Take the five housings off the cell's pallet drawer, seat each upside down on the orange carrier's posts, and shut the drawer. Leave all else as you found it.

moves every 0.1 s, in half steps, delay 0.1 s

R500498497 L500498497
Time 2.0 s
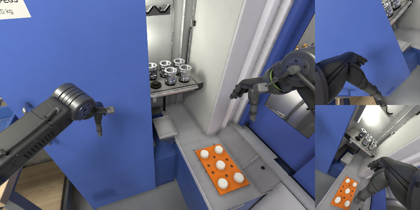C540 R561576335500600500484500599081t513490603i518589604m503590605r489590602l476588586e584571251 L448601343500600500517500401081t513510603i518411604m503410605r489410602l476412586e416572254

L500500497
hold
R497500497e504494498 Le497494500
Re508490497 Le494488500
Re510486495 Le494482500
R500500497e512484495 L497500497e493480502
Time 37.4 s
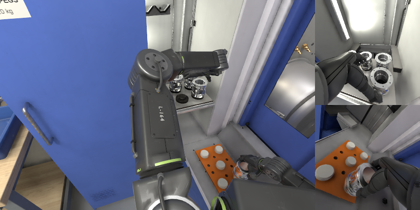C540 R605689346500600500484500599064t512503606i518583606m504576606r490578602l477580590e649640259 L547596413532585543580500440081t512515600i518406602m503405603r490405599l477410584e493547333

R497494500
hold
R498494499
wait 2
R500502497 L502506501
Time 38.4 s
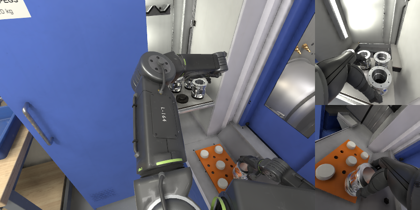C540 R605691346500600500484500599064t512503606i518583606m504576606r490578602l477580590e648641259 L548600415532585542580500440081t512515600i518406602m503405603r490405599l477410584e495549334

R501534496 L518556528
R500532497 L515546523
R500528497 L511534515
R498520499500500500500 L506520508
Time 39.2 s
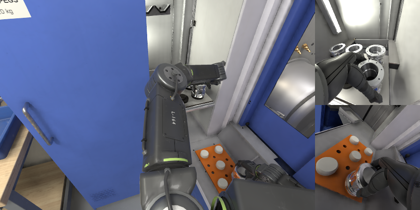C540 R606701346499600501484499599064t512503606i518583606m504576606r490578602l477580590e646642257 L552612421532585543580500440081t512515600i518406602m503405603r490405599l477410584e504559337

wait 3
L497498497
L496498499
hold
hold
L497498497
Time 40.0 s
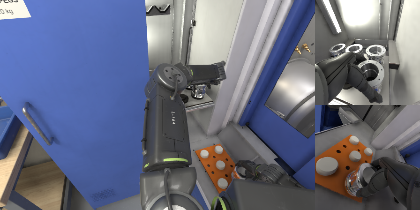C540 R606701346499600501484499599064t512503606i518583606m503577607r490578602l477580590e646642257 L552612422532585543580500440081t512515600i518406602m503405603r490405599l477410584e503559337

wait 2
Rt502520500i499489502m500491499 Lt500496503i500505503m500506502r500504503l500506503
Rt501500500i500499500m500499500
Rt500499500i500501500m500501500r500501500l500501500 Lt500495503i500506503m500506502r500505502
Rt500499500i500501500m500501500r500502500l500502499 Lt500494502i500506502m500504501r500507501l499504502
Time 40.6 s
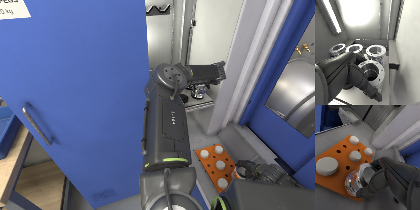C540 R606701346499600501484499599068t512501605i518584605m503578606r490578602l477580590e646642257 L552612422532585543580500440081t512513602i518410604m503410605r490408602l478417588e503559337

Rt500500501i500501500m500502500r500503500l500503499 Lt500499500m500506500l499505502
Rt500499500i500500501m500502500r500504500 Li500499500r500505500l499505502
Rt501494499i500501500m500511500r500509500l500507497 Lm500505500r500505500l500506501
Rt502493498m500511499r500509500l499506497 Lm500505500r500505500l500505500
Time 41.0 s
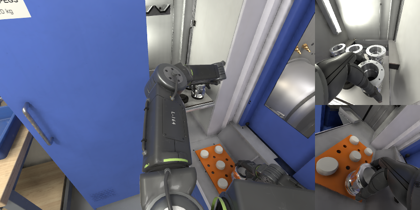C540 R606700345499600501484499599076t511496605i518589604m503580607r489582602l477582589e646642257 L552612421532585543580500440081t512514601i518412605m503416605r490415602l477425592e503559337

Rt503493498i500499500m500507499 Lm500505500r500505500l500503500
Rt502495498 Lm500505500r500505500l499500499
Rt500498499 Lm500505500r500505500l499498498
Rt499500500 Lt500486504i500505501m500502500r500501500l499489497
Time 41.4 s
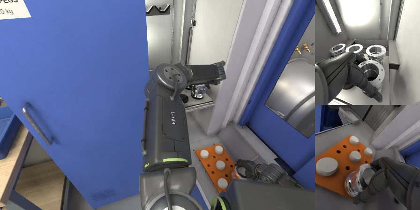C540 R605700346499600501484499599081t513489603i517589604m503589606r489590602l476587586e646642258 L552612422532585543580500440081t513513602i518412605m503422605r490422602l478432593e503559337

Lt500468505i499516504m500506500
Ri501501500 Lt502450500i499524503m501512499
Lt502446497i499527503m501514499
Ri501501499 Li499528503m501515498
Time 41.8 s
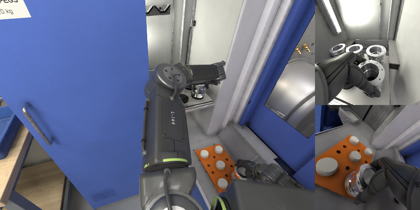C540 R605700346499600501484499599081t512489603i518589604m503589606r489590602l476588586e646642258 L552612421532585543580500440073t511504605i518414605m503424605r490422602l477421590e503559337

L498500499t504452496
Li499529503
hold
Ri499500500
hold
hold
Lt505453496i498527502
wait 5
Lt506454496i498529502
hold
hold
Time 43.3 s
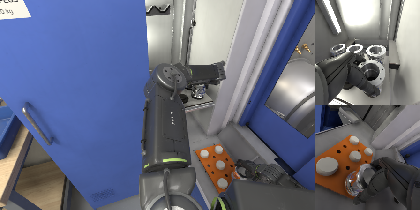C540 R605700346499600501484499599081t512489603i518590604m503589606r489590602l476588586e646642258 L552612421532585543580500440071t512503605i518415605m503424606r490422602l477421590e503559337

Ri500499500
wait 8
Lt505455497i498530502
Ri501501499
hold
hold
Ri500501499
hold
hold
hold
hold
Ri499501499
R500494497
R500486497
R500468497500500503500i500502498 L501494498
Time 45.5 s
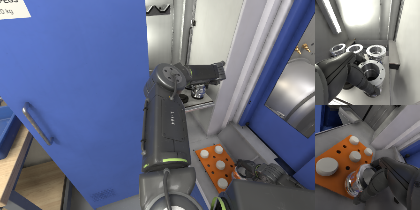C540 R605700346499600500484499599081t512489603i517589604m503589606r489590602l476588586e646642258 L552612421532585543580500440071t512504605i517415605m503424606r490422602l477421590e503559337

R497444497502500504500 L500488497
R492418501505500512500i500504498e529482503 L502478494
R483398504509500526500i500502499 L506466484e502476494
R474382506513502540500 L513460464500500497500
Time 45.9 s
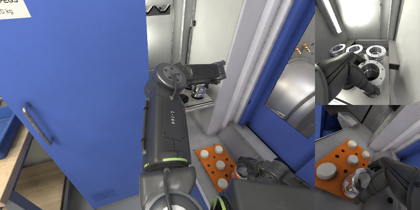C540 R605692346497600502484498599081t512489603i517588605m503589606r489590602l476588586e649641257 L552611421532585542580500440071t513503605i517415605m502424606r490422602l477421590e503558337

R467372508518502552500 L522462437497500492500t504456497i499531502m501514499
R462368510522502561500 L518472423490498481500
R459368515524502565500 L509480418483498464500
R457368516522502566500 L499488421476498451500
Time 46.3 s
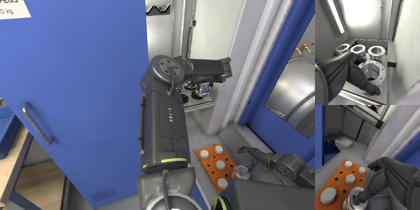C540 R599670348469594512488484598081t512489603i517586605m503589606r489590602l476588586e654637255 L555605413535584541580495441071t513504605i517415606m502425606r490422602l477421590e500552335

R456366515522502566500 L493494425473496440500
R454366514524502565500 L490498426471496436500
R454368514525504566500 L489500427469496434500
R454370514524504568500 L489500427468498433500
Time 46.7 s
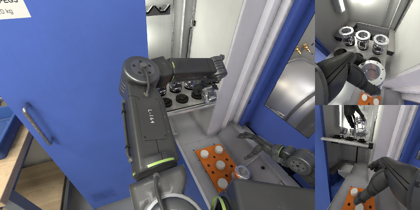C540 R590646351436573524498468595081t512489603i517586605m503589606r489590602l476588586e655637254 L556604399561573530574461446071t513504605i517415606m502425606r490422602l477421590e484552332

R456370515524502568500 L490500428468498433500t502455497m502512498
R456372515524502565500 L491502427469498432500e412546464
R456376515522502564500 L491502427469496432500
R461390512520504557500 L491504427468496433500
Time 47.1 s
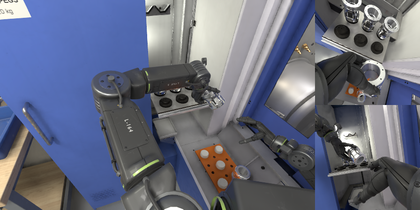C540 R582622354414539533515457589081t512489603i517586605m503589606r489590602l476588586e648641256 L555604387585548520552426458071t512503605i518415606m502425606r490422602l477421590e467560327

R469414508516502546500 L491504427468496433500
R480444504511502530500 L494504427469498434500t504456497i498532501m501513498
R490470502 L496504428471498436500
L497502439474498444500
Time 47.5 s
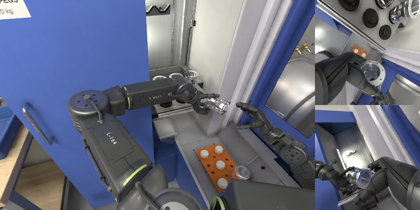C540 R576605356407510536528455585081t512489603i517586605m503589606r489590602l476588586e637646260 L554605374598514516518405476071t511503605i518415606m503425606r490422602l477421590e454569319

L498500453481498458500
L499500470488498471500
hold
hold
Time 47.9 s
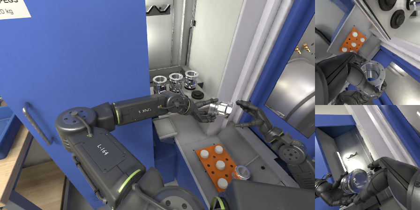C540 R575604357407507537530455584081t512489603i517587605m503589606r489590602l476588586e636646261 L554604366598489518491401488071t511503605i518415606m502425606r490422602l477421590e447577313

L501496496t505456497i498531502m502513499
hold
hold
hold
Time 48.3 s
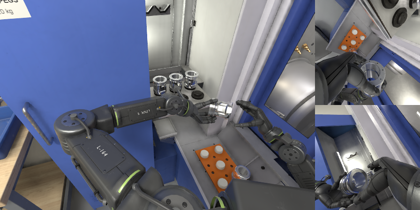C540 R575604357407507537530455584081t512489603i517587605m503589606r489590602l476588586e635647261 L554604365597487518489401489071t511503605i518415606m503425606r490422602l477421590e447578313

hold
R501502496 L505498497
hold
hold
R503498497
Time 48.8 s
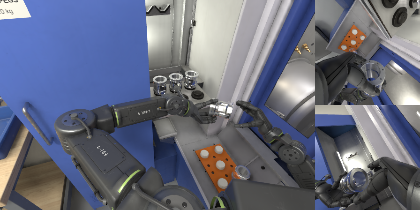C540 R575604357407507537530455584081t512489603i517587605m503589606r489590602l476588586e636647260 L554604365597487518489401489071t512503605i518415606m503425606r490422602l477421590e447578313

hold
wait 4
Lt505455497i497532502m501512499
hold
R496498499
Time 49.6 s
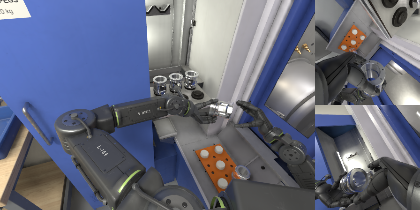C540 R575604357407507537530455584081t512489603i517588605m503589606r489590602l476588586e636646260 L554604365597487518489401489071t512503605i517415606m503425606r490422602l477421590e447578313

R486498501502504501500
R471496507502506501500
R451498514502506501500
R445498519500506500500
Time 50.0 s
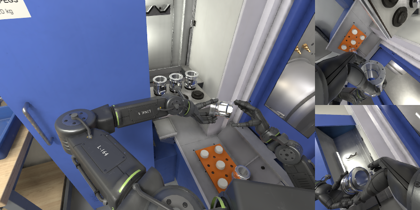C540 R572604358408507539532454583081t512489603i517588605m503589606r489590602l476588586e631648261 L554604365597487518489401489071t513503605i517415605m502425607r490422602l477421590e447578313

R452500517
R468498510
R485500503i501500500
Lt503455497
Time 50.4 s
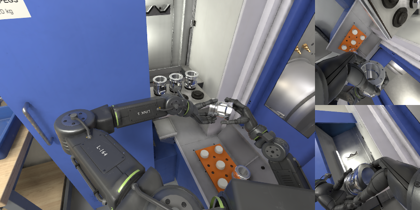C540 R564604361409507541534454582081t512489603i517590604m503589606r489590602l476588586e620650263 L554605365598487518489401489071t513503605i517415605m502425607r490422602l477421590e447578313

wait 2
Rt500506502m500495499r500495500l500496502
Rm500490500r500489500l501492504
Rm500489500r500489500l501492504
Rm500488500r500489500l500493503
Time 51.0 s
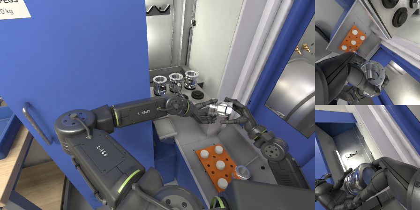C540 R564604361409507541534454582081t512490603i519591604m503584605r490585602l476584588e619650264 L554605365598487518489401489070t512503605i517415605m502425607r490422602l477421590e447578313

Ri499498501m500489500r500489500l500491502 Lt502455497i499532502
Rt501520504i499490503m500498500r500501500l500501499
Rt502541502i499480504m501493499r500505500
Rt504558494i499471504m501487498
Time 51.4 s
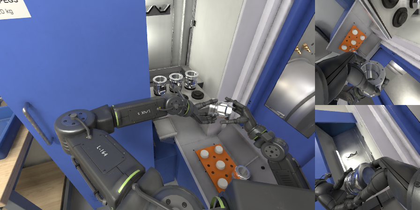C540 R564604361409507541534454582081t512491603i518590604m503578606r490573602l477574591e619650264 L554605365598487518489401490071t512503605i517415605m502425607r490422602l477421590e447578313

Rt504553494m501484498
Rt504547494i498473503m501481498l500501500
hold
Rt504544494
hold
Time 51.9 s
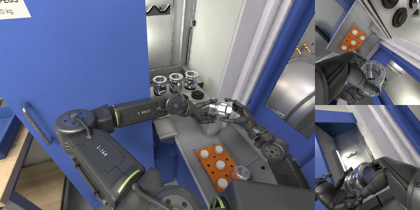C540 R564604361409507541533454583068t511503605i520586605m503580606r489579602l477580589e619650264 L554604365598487518489401490072t512505605i518415606m503425607r490422602l477421590e447578313

hold
L504498495t500475502i499518503m501506500
Lt500498500i500501500m500501500
Lt500501500i500499500m500499500r500499500l500499500
Lt500501499i500498499m500498500r500498500l500498499
Lt500501499i499498499m500498500r500497500l500497499
Rt505543494i497472503 L504498495t500501499i499498499m500498500r500496500
Lt498508496i499492496m500490499r500492500l499492496
